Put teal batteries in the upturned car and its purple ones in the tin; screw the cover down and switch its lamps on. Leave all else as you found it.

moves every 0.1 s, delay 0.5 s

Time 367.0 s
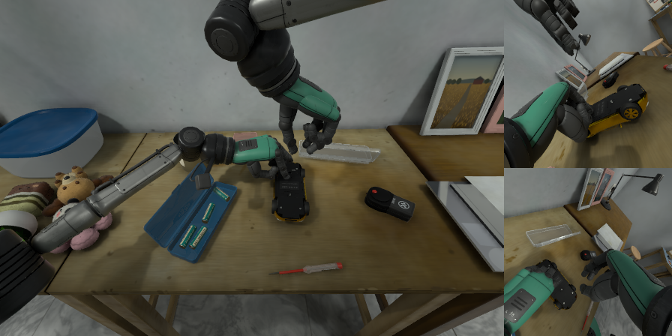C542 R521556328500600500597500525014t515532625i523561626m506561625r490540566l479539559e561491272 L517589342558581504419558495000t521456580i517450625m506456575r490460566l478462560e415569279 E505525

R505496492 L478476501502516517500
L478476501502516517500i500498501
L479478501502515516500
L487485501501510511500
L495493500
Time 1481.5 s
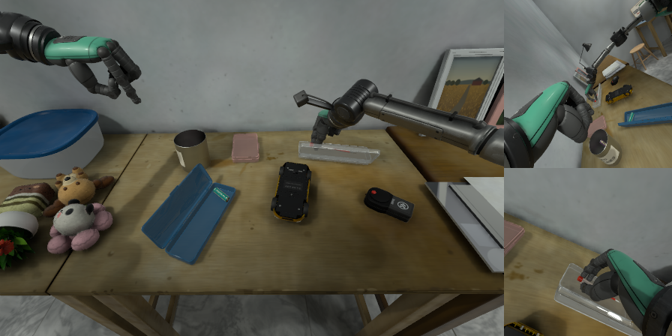C542 R544593381489599508521495598008t515535624i523557626m506558625r490543556l478542551e586539278 L444543350548588501412548500000t521456581i517452625m506457574r490460566l477461560e394544277 E505525

R500505499
R500505499
R500504499
R500503500
R500502500
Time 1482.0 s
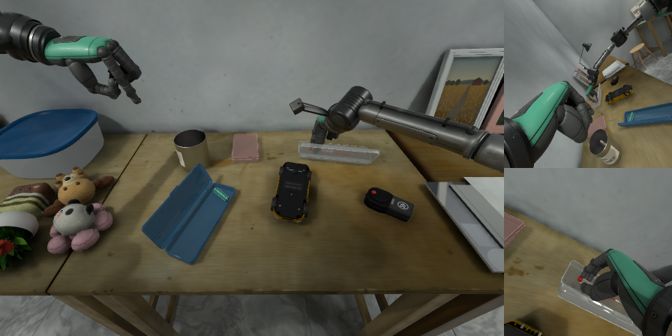C542 R544596380492599509521493598008t515535624i523557626m506558625r490543556l478542551e586540278 L444543350548588501412548500000t521456581i517452625m506457574r490460566l477461560e394544277 E505525

hold
hold
R500500500
hold
hold
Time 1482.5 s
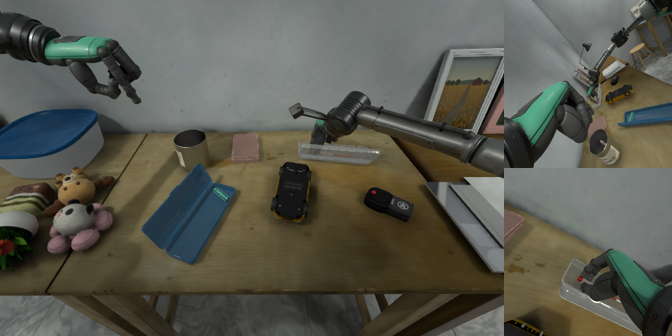C542 R544598380492599509521493598007t515535624i523558626m506558625r490543556l478542551e586541278 L444543350548588501412548500000t521456581i517452625m506457574r490460566l477461560e394544277 E505525

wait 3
R501499500500500501500
R501498500500500502500
R501497500501500503500
R500497500501500503500
hold
R500498500500500501500
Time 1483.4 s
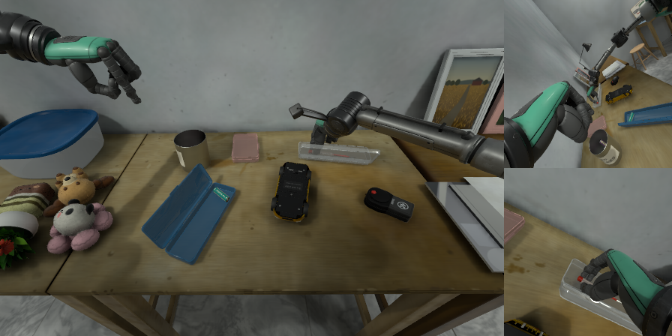C542 R544598380492599509521493598007t515535624i523558626m506558625r490543556l478542551e585541278 L444543350548588501412548500000t521456581i517452625m506457574r490460566l477461560e394544277 E505525

R500499500
hold
hold
Rt500504499i500498499m500498499
Rt501500500i500499500m500499500
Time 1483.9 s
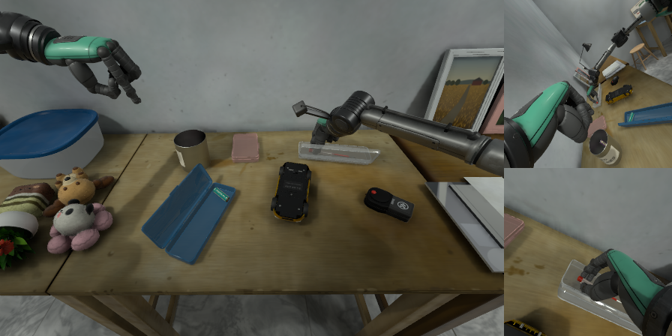C542 R544598380489599510521493598008t515535624i523558626m506558625r490543556l478542551e587541277 L444543350548588501412548500000t521456581i517452625m506457574r490460566l477461560e394544277 E505525

Rt500499500i500501500m500501500
Rt500499500i500502500m500502500
Rt500499500m500502500
hold
hold
hold
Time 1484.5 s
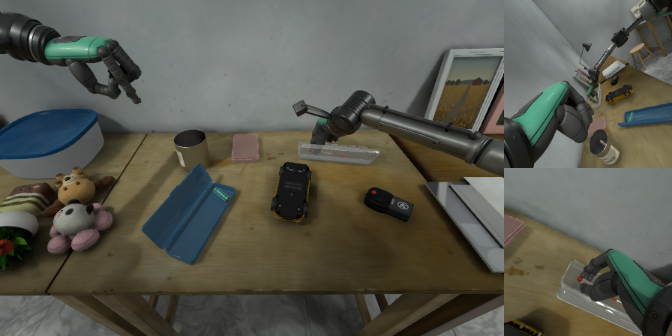C542 R544597380488599509521493598009t515534624i524558626m506558626r490543556l478542551e587541277 L444543350548588501412548500000t521456581i517452625m506457574r490460566l477461560e394544277 E505525

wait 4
R500496499
R500493499
R500490500i500502500m500501500r500499501l500499501
R500490500r500499502l500500503
R500488500i500501500r500498506l500499504
R500485500r500499504l501497504
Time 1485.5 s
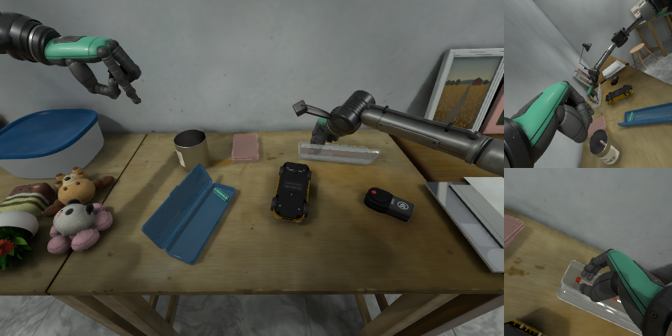C542 R544597380488599509521493598012t515533624i524560626m506560626r490543556l478542551e587541277 L444543350548588501412548500000t521456581i517452625m506457574r490460566l477461560e394544277 E505525

R500477500l501498505
R500470499r500500502
R501466498
R501467495501501499500r500500502l501500502e505484498
R504467486503504495500r500500502e512482493
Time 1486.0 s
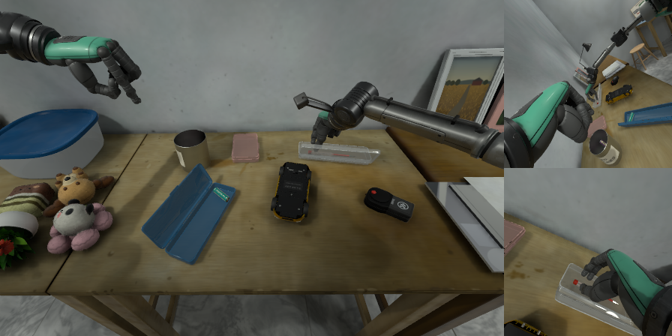C542 R544592380488599510521493598014t515533624i524562626m506561626r490541560l478541554e587540277 L444543350548588501412548500000t521456581i517452625m506457574r490460566l477461560e394544277 E505525

R506469475505507491500r500500502e518482489
R508472467506509489500r500500502e520484487
R508476466506509489500e517487488
R506485477504506493500e510491492
hold
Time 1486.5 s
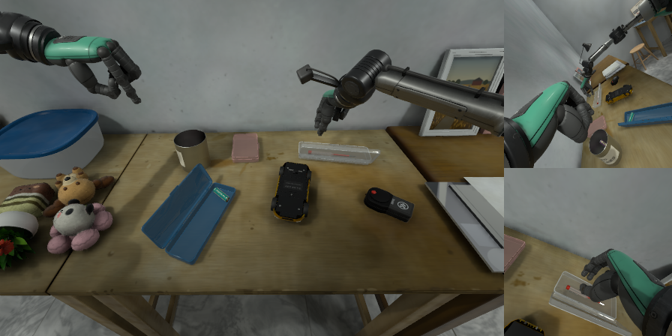C542 R545578379489599511522492597014t515533624i524561626m506561626r490541563l479539559e589534276 L444543350548588501412548500000t521456581i517452625m506457574r490460566l477461560e394544277 E505525

Ri500499500
hold
hold
Rt504502500i501505500
Rt527513496i503527501m500512504r500499507l500500501
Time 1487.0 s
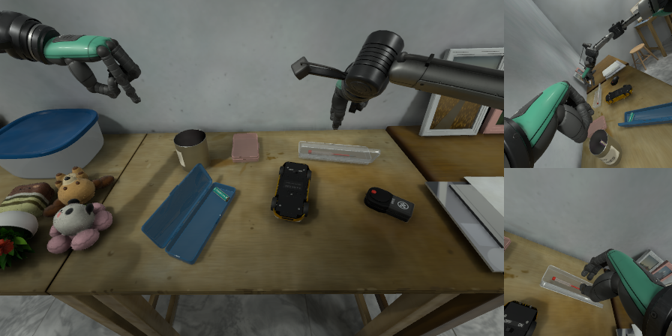C542 R548566366506598520532479592014t515533624i524561626m506561626r490541565l479539560e597527271 L444543350548588501412548500000t521456581i517452625m506457574r490460566l477461560e394544277 E505525

Rt545530484i503556492m500544504r498506532l499500514
R500499500t543545469i502563480m499571491r494547553l492520539
Rt519552459i500550472m498572473r490596528l482563536
Rt496542465r494592496l481576511
Rt491522481i500511490r500553478l488558485
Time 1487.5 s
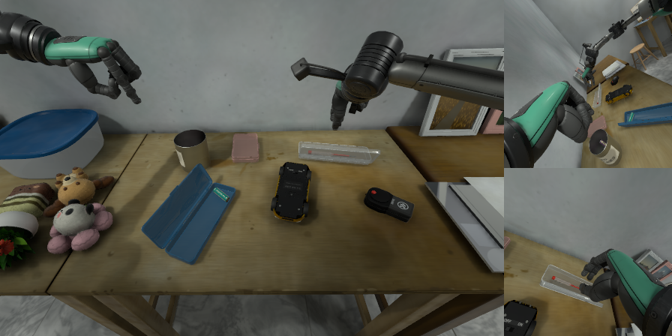C542 R548566366506598520532479593014t519534624i524564626m506562626r490541566l479539560e597527271 L444543350548588501412548500000t521456581i517452625m506457574r490460566l477461560e394544277 E505525

Rt494506496i498499501m499503497r501514490
Rt499492506i493480518m499483512r501494505l500506495
Rt493479513i490448528m499430519r503450520l502484510
Rt483466511i493421521m501401486r507410498l510441513
Rt470459501i498434507m502422458r507416459l517423482
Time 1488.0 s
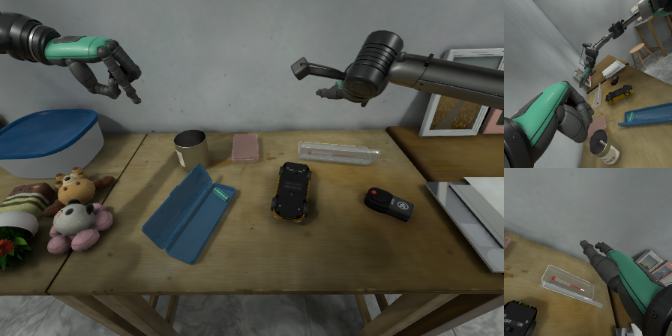C542 R548566366506598520532479593031t563598578i527640600m505649606r481635606l460608598e597527271 L444543350548588501412548500000t521456581i517452625m506457574r490460566l477461560e394544277 E505525

Rt471464492i501464498m502467458r504455451l514444459
Rt482479493i500489498l510480466
Rt492492497i500496499m501498493
Rt496496498i500494498m500500495r500500494l501500495
R499501496501495500500 L511504500
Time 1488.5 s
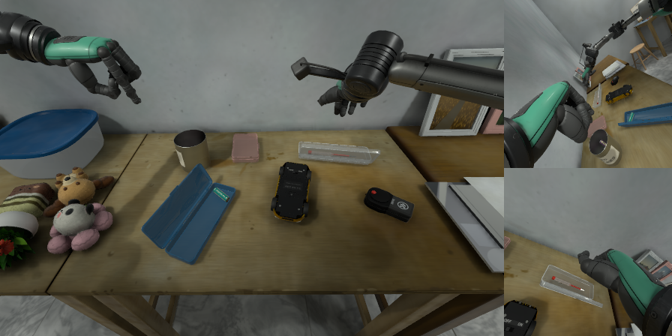C542 R548566366506598520532479593000t547574589i516574629m504559609r488565612l466576603e597527271 L444543350548588501412548500000t521456581i517452625m506457574r490460566l477461560e394544277 E505525

R499502491504487500500r500500497l500501497 L530512501
R499504486506480500500i500498500 L546520501
R500504485506477501500i500500501 L552522501
R499505485506476501500 L551522501
R498504485506476501500 L551521501500499500500e512511506
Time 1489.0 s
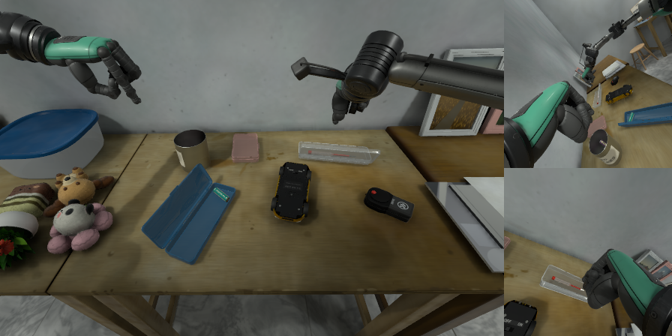C542 R548566366506598520531479593000t522545581i517549625m506544575r490540568l478538561e597527271 L444543350548588501412548500000t521456581i517452625m506457574r490460566l477461560e394544277 E505525

R498505485506476501500i500499500 L550521501e513509507
R499504486506476502500i500498499 L550521501
R499507486506476502500i500499500 L551523501500500500500
R498508487506476502500i500501500 L551522501
R498509488505477503500e509498485 L546521501
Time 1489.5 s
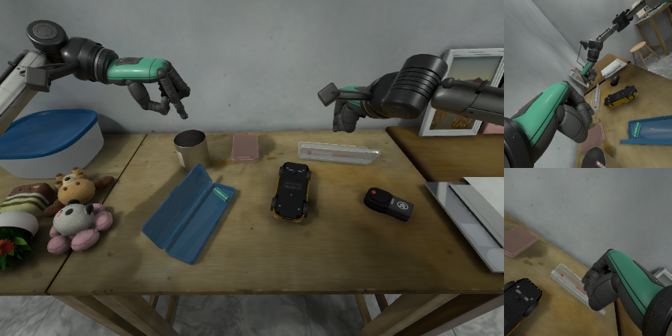C542 R547568360497595530497470595000t521544580i517548624m506544574r490540566l478539560e608530261 L467553350548588501412548500000t521456581i517452625m506457574r490460566l477461560e399551279 E505525

R498510489505478503500 L538520501500499500500
R498511491505480503500 L531520500
R498514492504481504500i500502501 L526519500
R497516493504481504500e499531498 L524518500
R496518493504479504500e496537500 L524519500
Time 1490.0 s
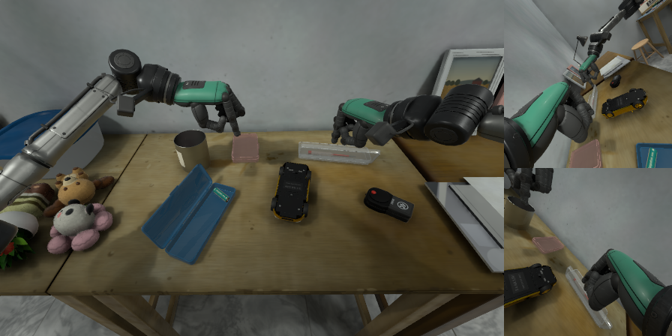C542 R545571353482592535460460583000t521544580i517546624m506544574r490540566l478539560e616533250 L492564350547588501412547500000t521456581i517452625m506457574r490460566l477461560e408556283 E505525

R495520492504477505500e492537504 L525521499
R494520492505476506500e488532508 L526522499e514505503
R494521492505476506500 L525521500
R495514495504483504500 L517514500
L508507499
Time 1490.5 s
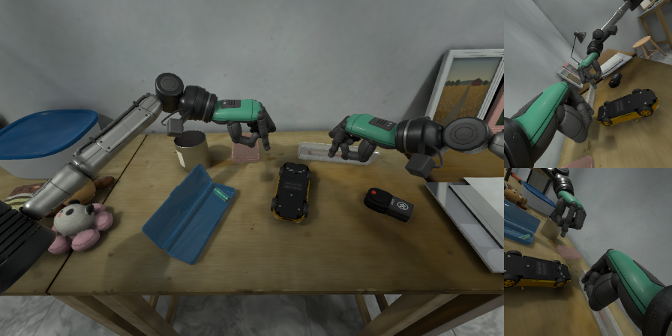C542 R544578349465588533438452561000t521544580i518547624m506544574r490540566l478539560e617538246 L507574350547588501412547499000t521456581i517452625m506457574r490460566l477461560e417560285 E505525

R499500499
hold
hold
R498505502 L501504500
R496509503 L503509500
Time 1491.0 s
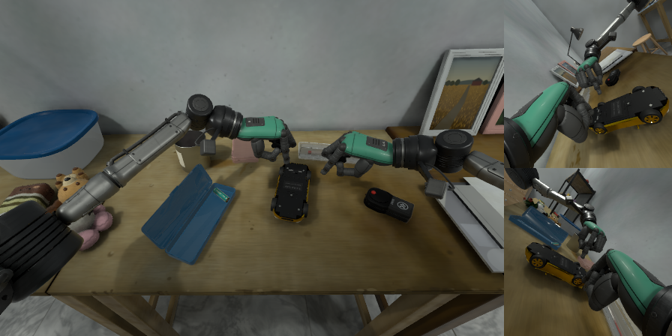C542 R540587345448582523425443533000t521544580i518547624m506544574r490540566l478539560e612553250 L518584350547588501412547499000t521456581i517452625m506457574r490460566l477461560e424563286 E505525

R494512504 L504511499
R495511504 L503510499
R495509503 L502508500
R495505502 L501506500
R495502502 L501504500
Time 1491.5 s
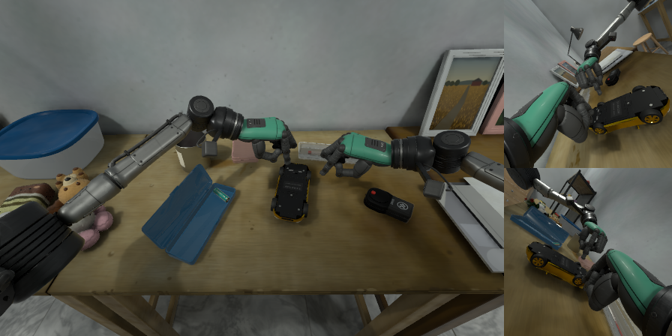C542 R540588346448582523425443533000t521544580i518547624m506544574r490540566l478539560e612554251 L519585350548588501412548499000t521456581i517452625m506457574r490460566l477461560e424564286 E505525

R496500501 L500504500
hold
R499499500
hold
hold
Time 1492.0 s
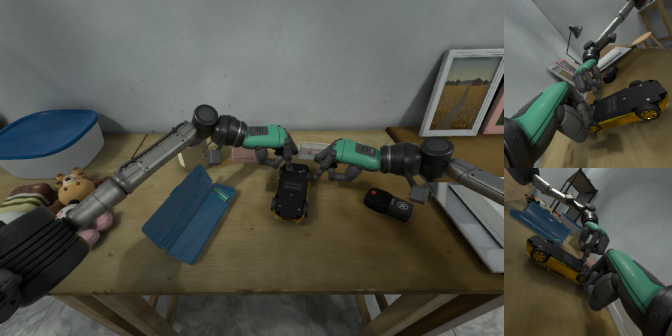C542 R537593347448582523425443533000t521544580i518547624m506544574r490540566l478539560e609557253 L520589350548588501412548499000t521456581i517452625m506457574r490460566l477461560e426566286 E505525

hold
L500500499
L500501499
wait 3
L500500500
hold
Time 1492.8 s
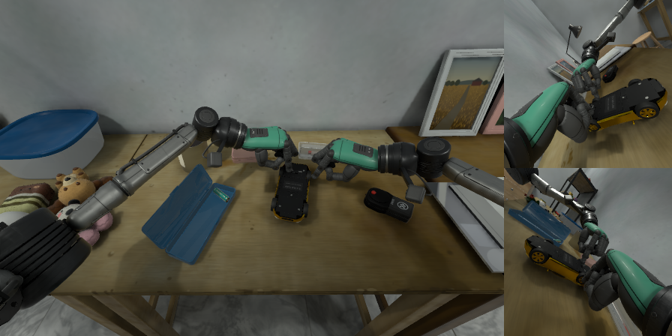C542 R536593348448582523425443533000t521544580i518547624m506544574r490540566l478539560e609557253 L520590350548588501412548499000t521456581i517452625m506457574r490460566l477461560e426566286 E505525

hold
hold
L500501500
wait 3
L501500499
L502500499i500501500
L503500499
L503500499
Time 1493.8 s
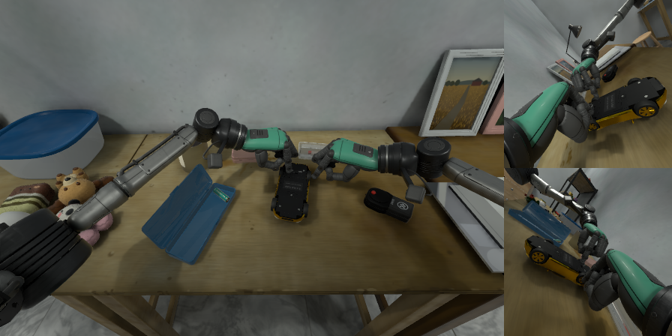C542 R537593348448582523425443533000t521544580i518547624m506544574r490540566l478539560e609557253 L520591350548588501412548499000t521456581i517452625m506457574r490460566l477461560e426566286 E505525

L503500499
L503500499i500498501
L504501499
Ri499501500 L504501499
L504501498i499497501
L503500499i499497501
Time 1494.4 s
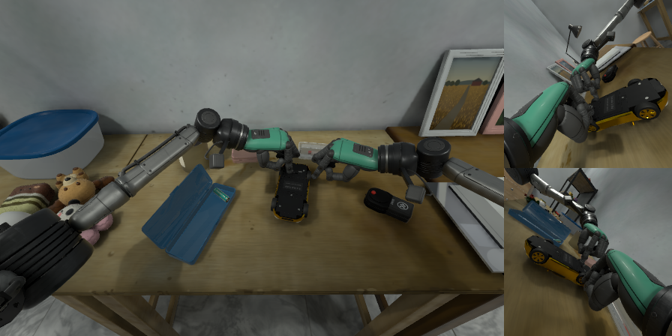C542 R537593348448582523425443533000t521544580i518547624m506544574r490540566l478539560e609557253 L521591349548588501412548499000t521456581i517454624m506457574r490460566l477461560e427566286 E505525

Li499497501
hold
hold
L501500499i499497501
hold
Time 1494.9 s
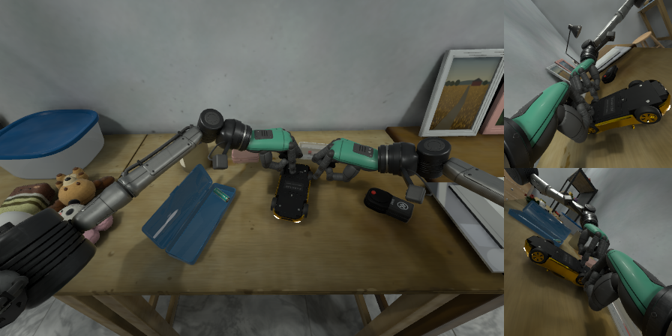C542 R537593348448582523425443533000t521544580i518546624m506544574r490540566l478539560e609557253 L523591349548588501412548499000t521456581i517453624m506457574r490460566l477461560e428567286 E505525

hold
Ri499504501 L501500500
hold
hold
R504499499i499505502 L500496500
R508495498 L499490500
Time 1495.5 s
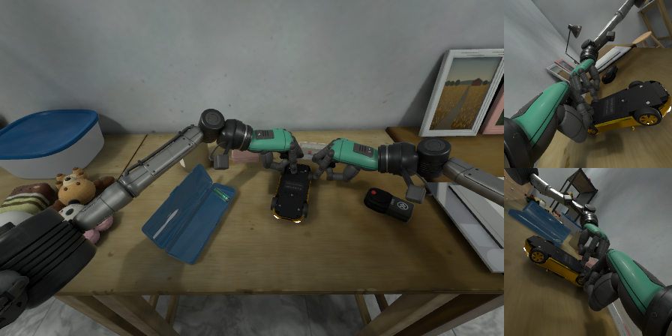C542 R537593348448582523425443533000t521544580i518545623m506544574r490540566l478539560e609557253 L523591349548588501412548499000t521456581i517452624m506457574r490460566l477461560e428567286 E505525

R510485496i499505502 L496480500
R509474495i500501500 L493471499i500501500
R507465494i500499500e510482495 L491463499
R507460494e510480494 L488461498i500502499e486484504
R508459492500501501500i500499500e512481490 L481461495500497499500i500501500
R510461487500504501500 L473464491500494498500
R515464477501508502500 L462470486501491496500
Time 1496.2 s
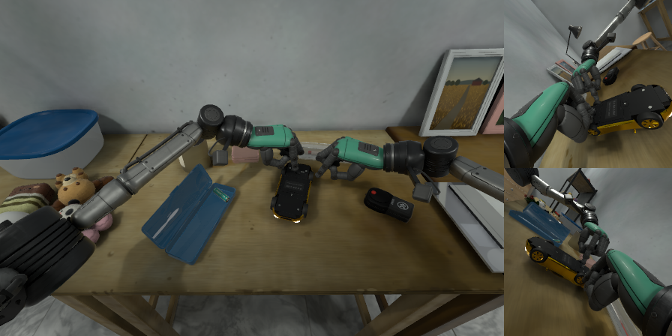C542 R539590347448582523425443533000t521544580i517549625m506544574r490540566l478539560e610556252 L523587349547588501412547499000t521456581i517450625m506457574r490460566l477461560e427565286 E505525

R520467467502512502500 L454476482502489494500
R524472460502516503500 L450480480502487494500
R525476457502518504500 L450480480501487494500e448495460
R525478457503518504500 L449481481501487494500e451490457
R524479457503517504500 L449482481501487493500e454486453
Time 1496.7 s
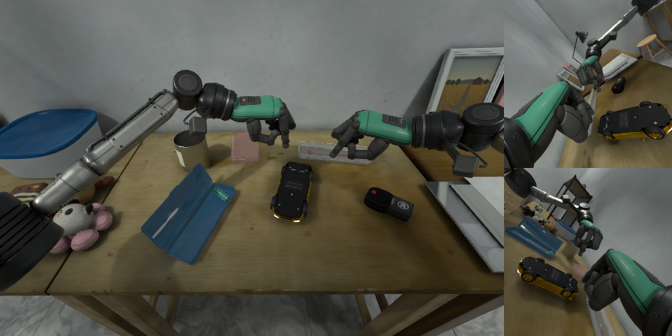C542 R543571343448582525426442535000t521544580i517548625m506544574r490540566l478539560e616547247 L514569347548587504413548495000t521456581i517452625m506457574r490460566l477461560e417559286 E505525

R524479457502517503500e496470430 L449482481501487493500e457481449
R522480460502517503500e489480433 L450482481501487494500
R515486474502511502500 L456483483501488495500
L462486485501490495500
R501500501499500501500 L469488489501492496500
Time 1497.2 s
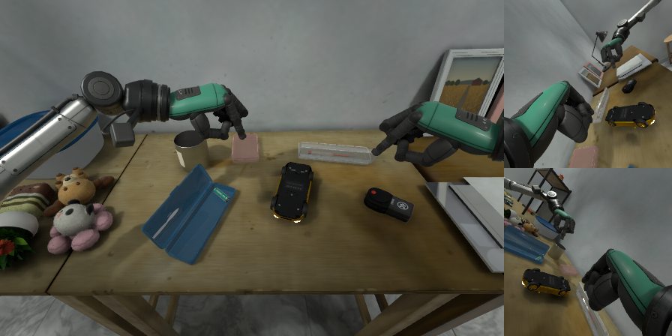C542 R555557325453578542441437551000t521544580i517548625m506544574r490540566l478539560e626534217 L490558339555582518421557479000t521456581i517452625m506457574r490460566l477461560e391558269 E505525

L481494495501495498500
hold
hold
R500500500
L499500500
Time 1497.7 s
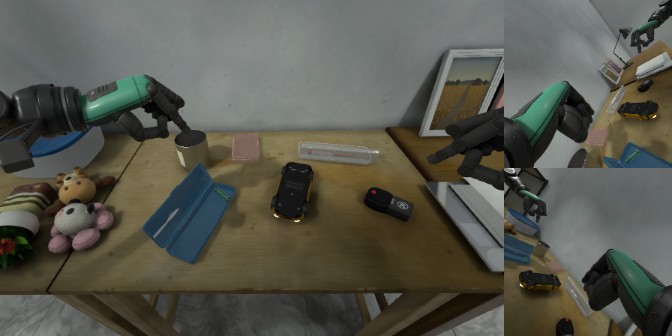C542 R564549310461574555456433560000t521544580i517548625m506544574r490540566l478539560e622525192 L468548331558575532434566464000t521456581i517452625m506457574r490460566l477461560e373544244 E505525

hold
Li500499500
Lt499500509i499490503m500500505r500501501
Lt497510531i499472505m499495524r500502515l501502507
Lt495535542i501454502m498470544r499488540l500498529
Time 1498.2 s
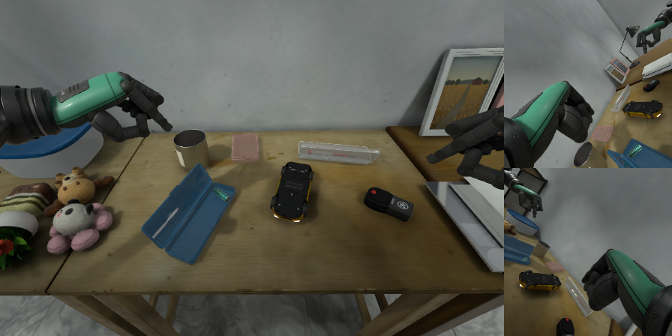C542 R564549310460574554457433560000t521544580i517548625m506544574r490540566l478539560e622525191 L463547329557574535437567462000t521456581i517452625m506457574r490460566l477461560e371534237 E505525

Lt495553529i503458497m498447541r497450552l497472546
Lt497540511i505474496m499451522r498435536l492443536
Lt499522499i503485496r499450511l495441511
Lt500509498m500485500r500481499l499468496
Lt500505499i501494498r500493498l501488495
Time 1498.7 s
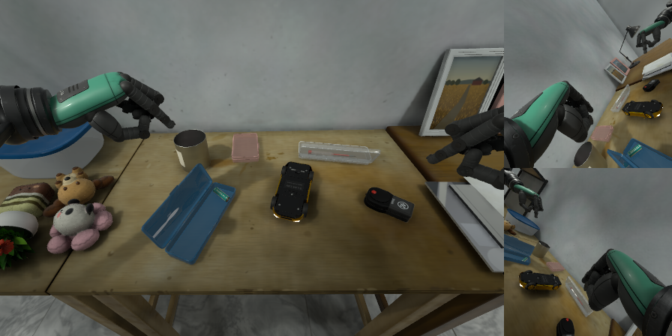C542 R564549310460574554456433560000t521544580i517548625m506544574r490540566l478539560e622525191 L462547329557574535437567462000t520457594i516439628m506457584r490462571l478462561e370534237 E505525

Ll500494497
Ll500496498
Rt500500501i500502500 Li500497499l500497499
Rt499500512i499514503m500500507r500499503
Rt497486535i498531504m499508528r500497518l501497510
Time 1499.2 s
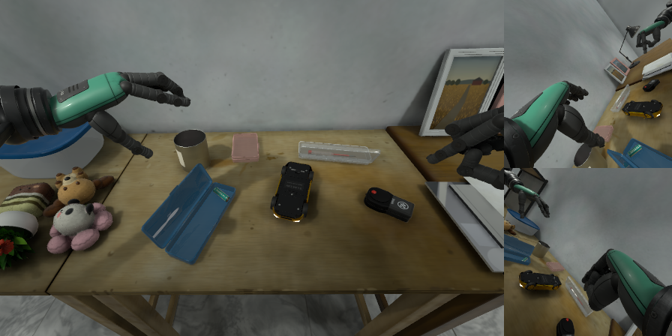C542 R564549310460574554456433560000t521544580i517548625m506544574r490540566l478539560e622525191 L462547329557574535436567462096t515510623i520398625m504399625r487397622l471402606e371534237 E505525

Rt495459542i499546502m498535546r498518545l500506534
Rt495448527i503541498m498559539r497552551l495535547
Rt498462508i502529495m499552519r498566532l493562531
Rt499482498i504516496l495556506
Rt500493498r500520498
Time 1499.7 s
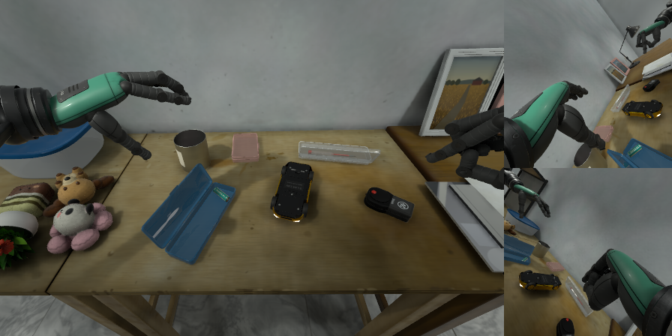C542 R564549310460574554456433560000t521544589i517553626m506543580r490539569l478539560e622525191 L462547329557574535437567462096t515512623i521396625m504394625r487394621l472397603e371534237 E505525

Rr500506498l500511495
Rm500501500l500504498
Rt500499500
hold
hold
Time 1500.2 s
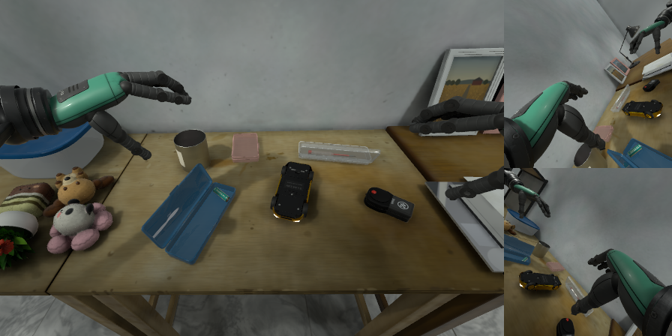C542 R564549310460574554456433560096t515491624i519601626m504605626r487603623l472598606e622525191 L462547329557574535437567462096t515512623i521395625m504394625r487394621l472397603e371534237 E505525

hold
hold
hold
hold
hold
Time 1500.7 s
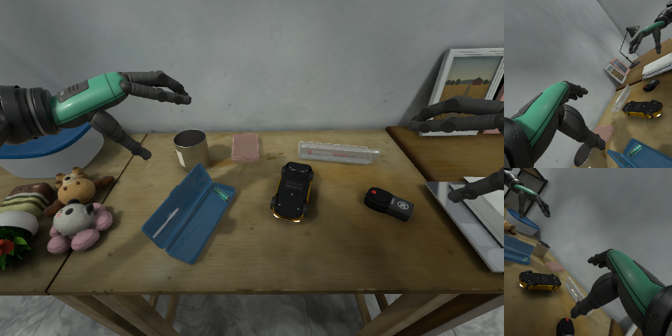C542 R564549310460574554456433560096t515488623i521602625m504606625r487607621l472604602e622525191 L462547329557574535437567462096t515512623i521395625m504394625r487394621l472397603e370534237 E505525

hold
hold
hold
hold
hold
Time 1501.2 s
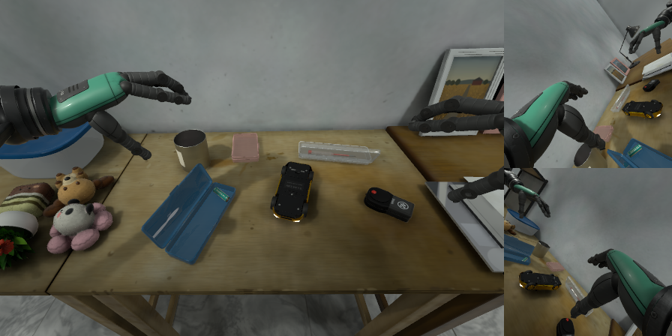C542 R564549310460574554456433560096t515488623i521602625m504606625r487607621l472605602e622525191 L462547329557574535437567462096t515512623i521395625m504394625r487394621l472397603e370534237 E505525

hold
hold
hold
hold
hold
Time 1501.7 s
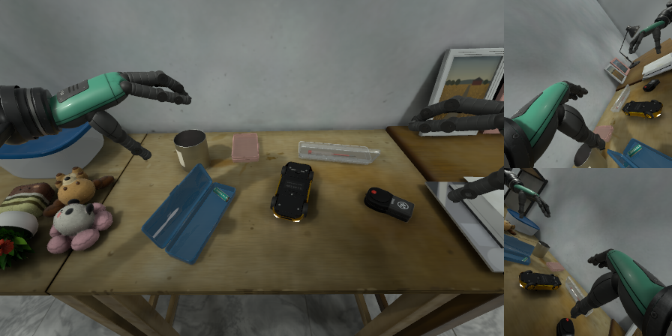C542 R564549310460574554456433560096t515488623i521602625m504606625r487607621l472605602e622525191 L462547329557574535437567462096t515512623i521395625m504394625r487394621l472397603e371534237 E505525

done
